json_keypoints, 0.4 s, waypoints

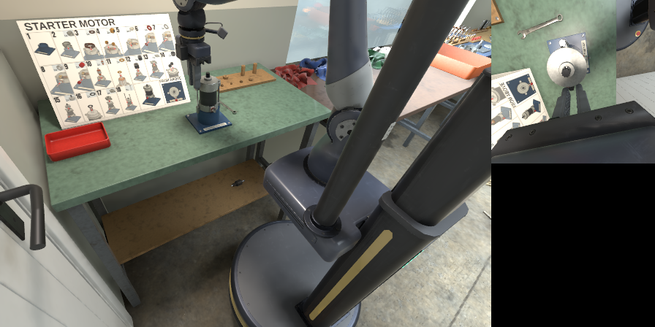R 443 258 1003, 0 0 -100, -99 -13 0, 14. Base. Camera -227 519 1353, 59 -43 -69, -51 -85 9
{"arm": {"points": [443.7, 257.6, 1122.8, 460.1, 259.9, 1002.7, 426.5, 255.4, 1002.8]}, "base": [0.0, 0.0, 0.000]}

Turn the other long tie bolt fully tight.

{"arm": {"points": [441.7, 258.1, 1122.6, 453.2, 263.0, 1002.5, 429.5, 252.5, 1002.6]}}
